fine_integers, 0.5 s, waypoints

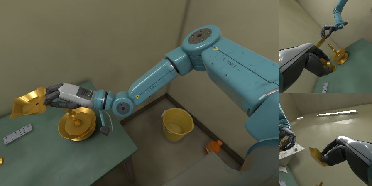R 484 88 249, 45 79 -41, 20 35 91, 0, tips 15 39 123, 22 53 125, 1 51 125. L 420 299 175, 25 -43 -87, -43 75 -50, 21, tips 15 -24 124, 21 -60 126, 4 -62 125. Base. Head -28 49. Camera 142 -38 572, 58 -30 -75, -46 -89 0
48425,8848,24866,6244,23407,15213,0,1495,3943,12341,2209,5309,12517,138,5099,12533,41964,29946,17518,-7539,28157,-7497,2135,1464,-2425,12433,2145,-5968,12552,377,-6153,12505,0,0,0,-4833,8513

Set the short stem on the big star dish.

48317,9042,24963,6219,23373,15233,67,1496,6381,11233,1950,3402,11609,540,3793,11730,41837,30077,17558,-7538,28132,-7469,708,1779,-5405,11437,1990,-4094,11737,484,-5352,12132,-498,-3476,-729,-4826,8514
